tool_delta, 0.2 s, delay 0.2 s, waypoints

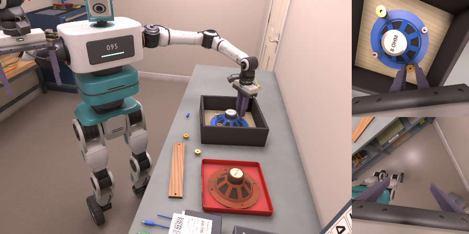R -438 356 700, 0 100 0, -82 0 -58, 128. L 336 664 1046, 0 100 0, -42 1 91, 25. Base. Camera 717, 1 55 83, 100 -2 0

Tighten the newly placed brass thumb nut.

R500499500 L500500499500500542489 B500500501
